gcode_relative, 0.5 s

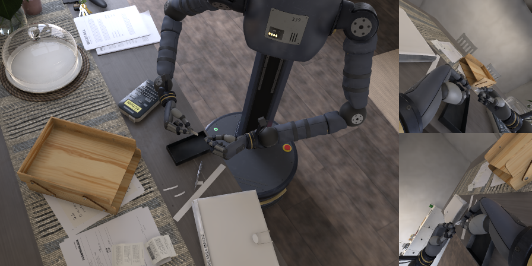R 388 -240 117, 32 94 -10, 94 -33 -13, 0, tips 15 43 124, 17 54 125, 6 45 64, -10 42 58, -21 41 52. L 404 -162 112, -14 -98 -10, -99 14 1, 0, tips 11 -40 123, 20 -52 126, 7 -43 70, -10 -41 62, -21 -39 56. Camera 1285 -43 1433, -56 -10 -82, -26 96 7

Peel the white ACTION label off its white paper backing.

T2 G91 G1 X-2.6 Y-28.2 Z3.7 A0.2 B1.4 C4.7 S9.8
T2 M100 (thumb) 1.1 3.2 0.9
T2 M100 (index) -2.6 -5.0 -0.6
T2 M100 (middle) 0.0 0.0 1.2
T2 M100 (ring) 0.1 0.9 2.3
T2 M100 (little) 0.2 0.0 1.2
